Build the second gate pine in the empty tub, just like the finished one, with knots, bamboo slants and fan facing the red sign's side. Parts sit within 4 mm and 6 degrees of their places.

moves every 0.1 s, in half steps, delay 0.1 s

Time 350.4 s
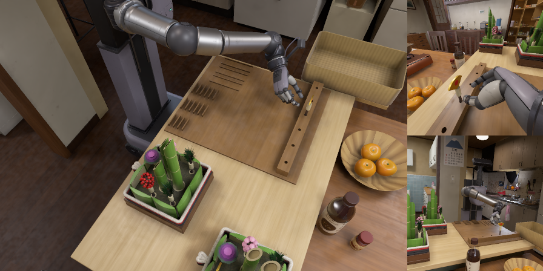C556 R568688410568564464454500411013t512521604i512558606m505537562r492533555e481639427

hold
R513504495499500502500
R529510486
R540512482500500503500
R543508481
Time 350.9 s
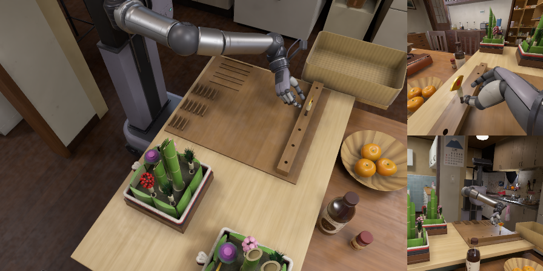C556 R570689408568564464454500411013t512521604i512558606m505537562r492533555e482639428

R531502487
hold
hold
hold
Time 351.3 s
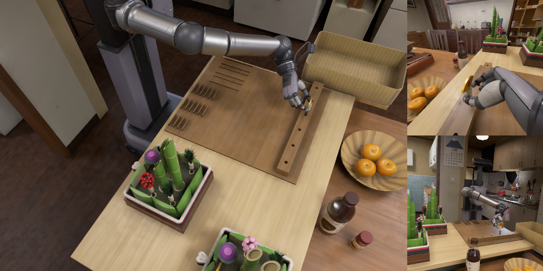C556 R575690406567565465454500411013t512521604i512558606m505537562r492533555e485642432

hold
Rt500504500i500495500
R499498502i500494500
Rt500504500i501494500
Rt500503501i501494500
Rt500503500i501494500
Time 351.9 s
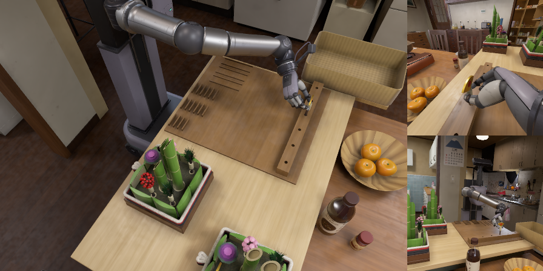C556 R575690406567565465454500411007t513525604i513553606m505537562r492533555e486642432

Rt500504500i501494500
Rt500502499i500496499
Rt501506499i501494498m500500499r500500499
Rt501510497i501491496m500500497r500500497
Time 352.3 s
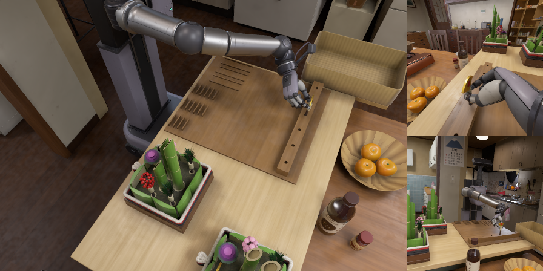C556 R575690406567565465454500411004t513526605i514548606m505537562r492533555e486642432

hold
Rt501511497m500500497
Rt501510497i502491497m500500497r500500498
R499492502r500500498
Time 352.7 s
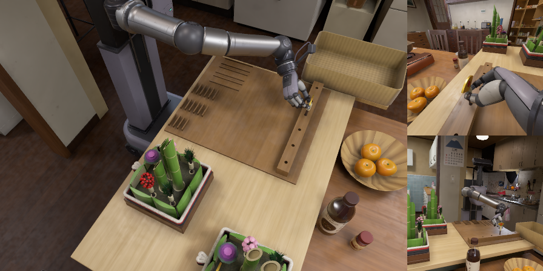C556 R575690406567565465454500411003t513527604i513548605m505537559r492534553e486642432

R499470502
R497442500i501490497m500500497r500500498
R478418497
R455410491r500500498
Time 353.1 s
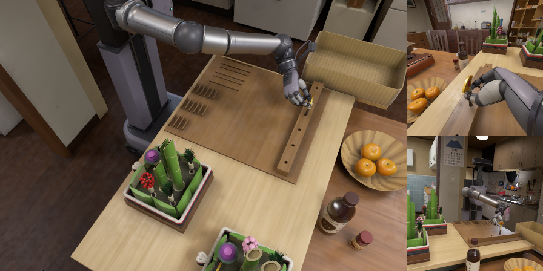C556 R575687406567565465454500411002t513528604i514548606m505537557r492534551e485641432

R419424480m500500498r500501498
R386444471e401454418
R364464464e381468412
R354472464e370478416
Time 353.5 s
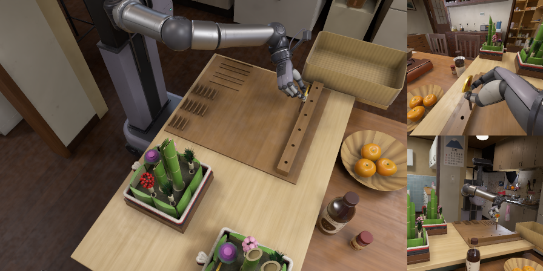C556 R566675403567565465454500411002t513528604i513548606m505537554r492534548e476632424

R353474463m500501499r500501499
R352476464
R350476463
R350478463
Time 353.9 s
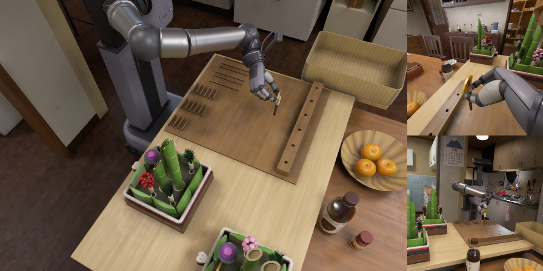C556 R544671397568565465454500411003t513528604i513548606m505538553r492535547e456629412

R351478462
R353478463
R354476464
R353476465
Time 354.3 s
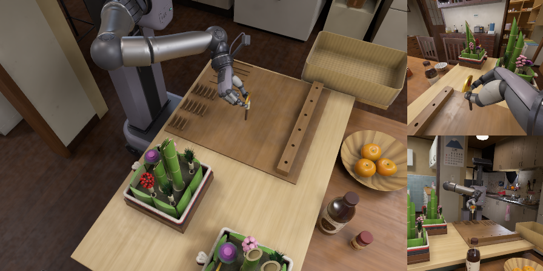C556 R521667391568565465454500411003t513528604i513548606m505538553r492535547e431631406

R354476464
R353478463
R353478463
R353478463
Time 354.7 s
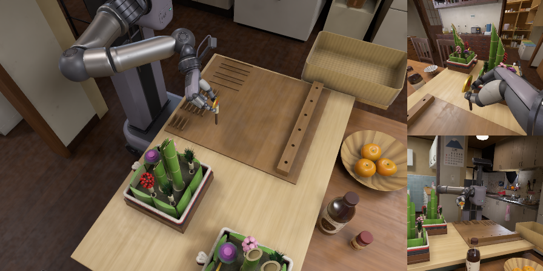C556 R498664385568565465454500411003t513528604i513548606m505538553r492535547e406643409

R354478461e385612588
R353478458e398602597
R355480452
R360482441
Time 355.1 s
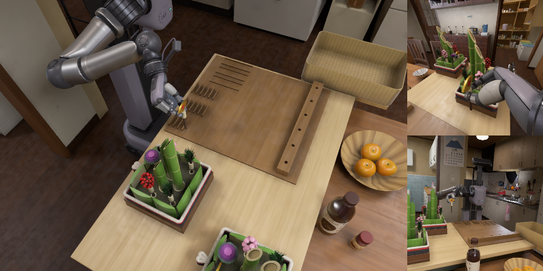C556 R476660379568565465454500411003t513528604i513548606m505538553r492535547e387661421

R369484425
R382488407
R399492393
R419498385498502499500
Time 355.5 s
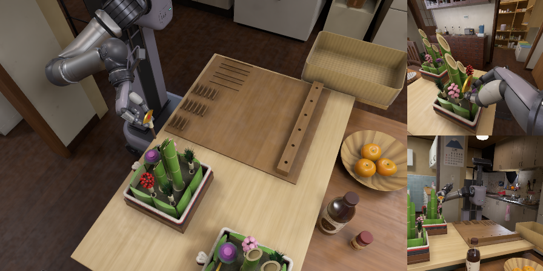C556 R455658369568565465454500411003t513528604i513548606m505538553r492535547e379671433

R458504390
R497512403
R526530428
R539550452
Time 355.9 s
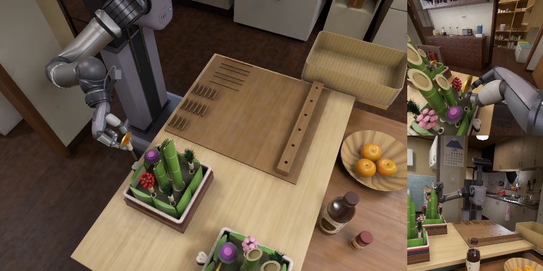C556 R446658352568564465453501411003t513528604i513548606m505538553r492535547e379670432

R533564474
R520566489
R510550497
hold
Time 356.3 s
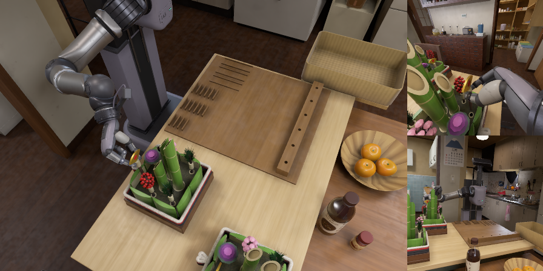C556 R450667345568564464453500412003t513528604i513548606m505538553r492535547e381669430

hold
hold
hold
hold
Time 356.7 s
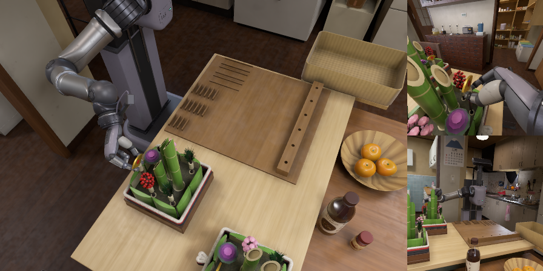C556 R451670345568564464453500412003t513528604i513548606m505538553r492535547e380669431

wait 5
R503498502
R504498501
hold
hold
Rt501508498r499501500
hold
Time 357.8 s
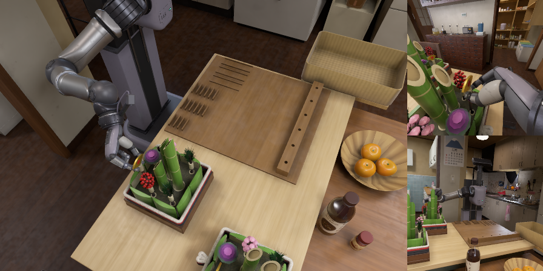C556 R451670345568564464453500412003t513528604i513548606m505538553r492535547e380669430

hold
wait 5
R500500503
R499502504499504502500
R498506506497506500500
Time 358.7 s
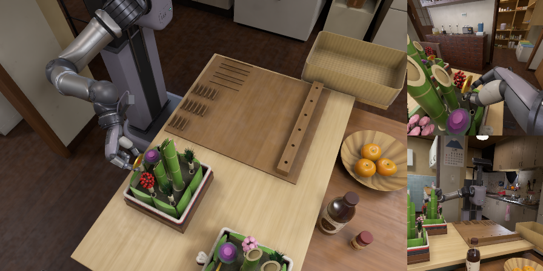C556 R451670345568564464453500412003t513527605i513547606m505538553r491536547e380669430

R499508509497508500500
hold
R500504507
R500506503500502500500
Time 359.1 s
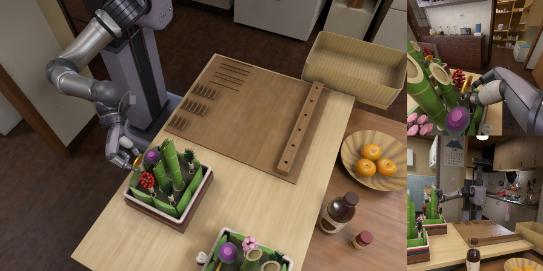C556 R450671346566564461450499413003t513527605i513547606m505538553r491536547e380670431

R500508503
R502510501
R502512501
R502514501
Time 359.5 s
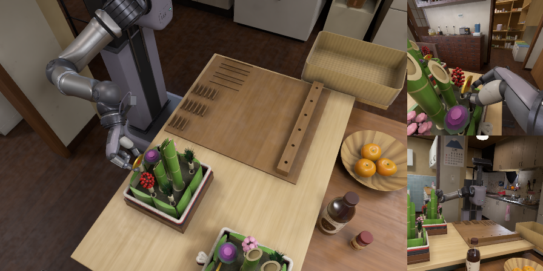C556 R450673346566564461449499414003t513527605i513547606m505538553r491536547e380670432

R502514501
R502514501
R502512501
R502514501501500498500e501512506
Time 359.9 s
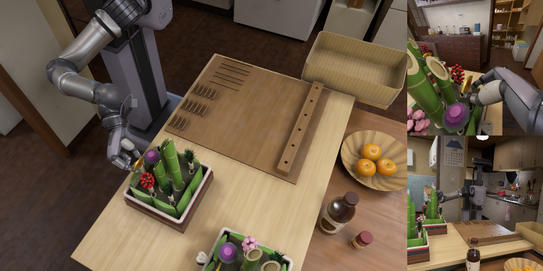C556 R450675346566564461449499414003t513527605i513547606m505538553r491536547e380671432

R500514503
R500514503500500497500
R502512501500500497500
R503512502
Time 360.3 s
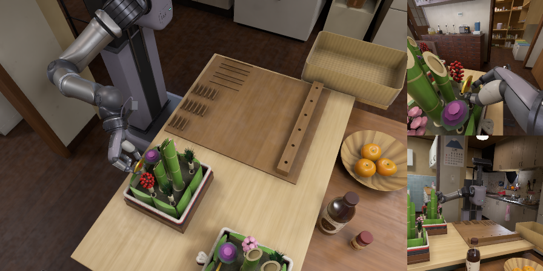C556 R450677346567564461449500414003t513527605i513547606m505538553r491536547e380672433

R502512501501500498500
R502512501501500498500
R502514501
R502514501
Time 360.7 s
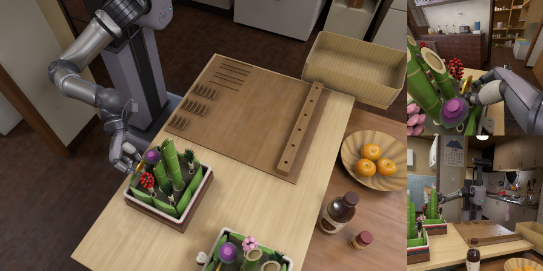C556 R450679346567563461449500414003t513527605i513547606m505538553r491536547e380673434

R502514501
R502512501
hold
hold
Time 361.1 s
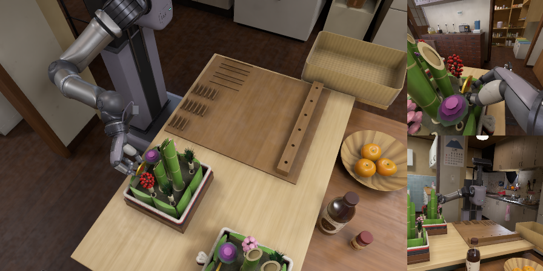C556 R451682346568563461449501414003t513527605i513547606m505538553r491536547e379673434

hold
Rt500507498i501492497
Rt500503499i500497499
Rt500499500i500501500
Rt500498500i500502500
Rt500497500i500503500
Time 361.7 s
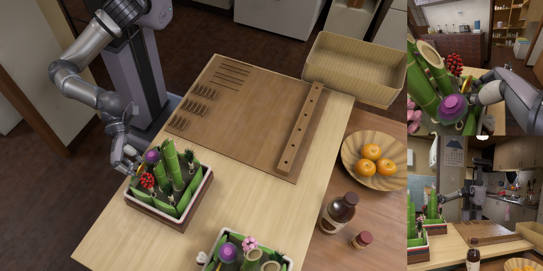C556 R450682346568563461449501414005t513526605i513548606m505538553r491536547e379673434

Rt500496500i500504500
Rt500496500i499507500m500500502r500499503
Rt500499500m500499506r501498505
Rm500497505r501498506
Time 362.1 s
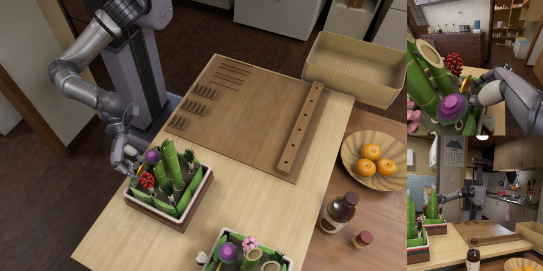C556 R450682346567563461449501414011t513522605i513552606m505538553r491536548e379673434

Rm500499505r500499505
R500498503t500501500m500501503
R491498509m500501503r500500502
R478498514
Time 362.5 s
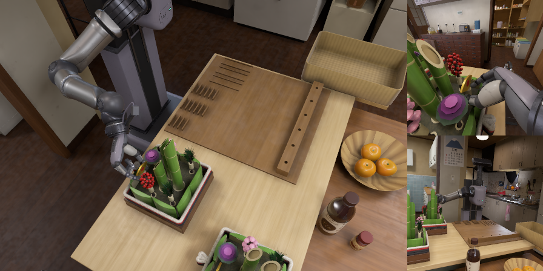C556 R451682346568563461449501414012t513522605i513556606m505537559r491534554e379673434

R464494524
R456492528m500500501
R464492524
R477494516
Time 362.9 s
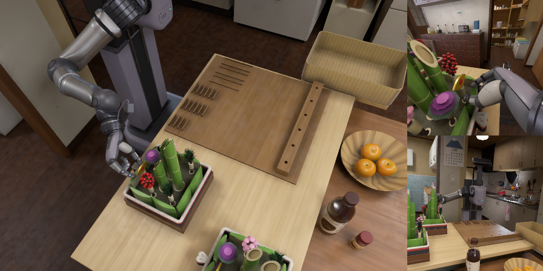C556 R446682349568563461449501414011t513523605i513556606m505537561r492534555e377674438

hold
hold
hold
hold
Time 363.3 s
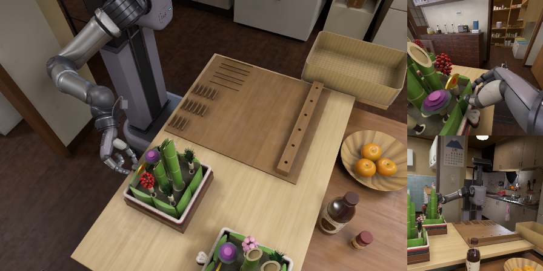C556 R443681350568563461449501414011t513523605i513556606m506537562r492534555e375675441

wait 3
R478488511t500493500i500506500
R451474522500498500500t500490500i500509500
R422456528500496503500e472500551
R406442527500494503500
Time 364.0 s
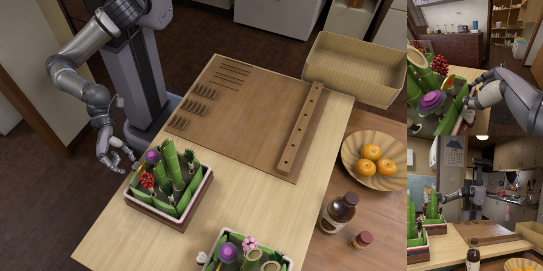C556 R439679352568563461450501414021t513516605i513563606m506537562r492534555e374675443

R403436523499494504500
R408436516500494503500
R425444513499494502500
R441456510
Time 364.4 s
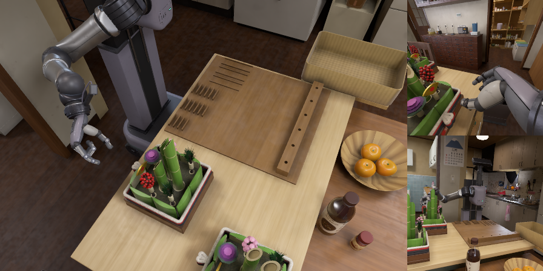C556 R424670355568564464452500412026t513513605i513565606m505537562r492534555e370674451

R464472506499498502500
hold
hold
hold
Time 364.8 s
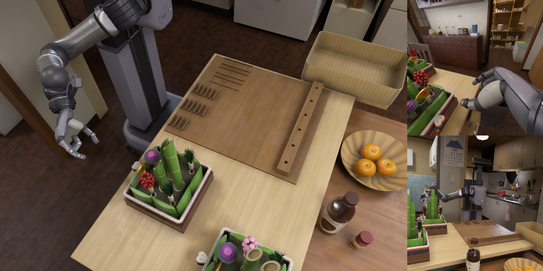C556 R418666356568564464454500411026t513513605i513565606m505537562r492534555e368672453

hold
hold
hold
hold
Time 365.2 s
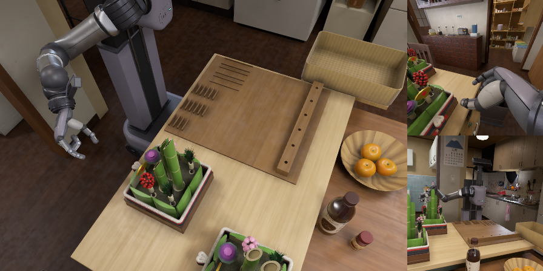C556 R418666356568564464453500411026t513513605i513565606m505537562r492534555e368672453

hold
hold
hold
hold
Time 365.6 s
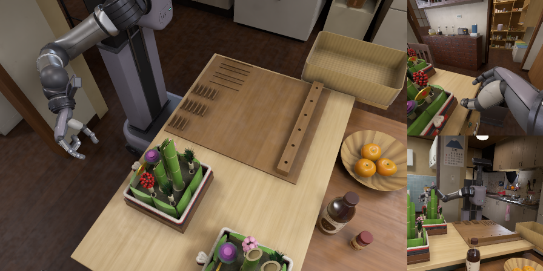C556 R418666356568564464453500411026t513513605i513565606m505537562r492534555e368672453

done
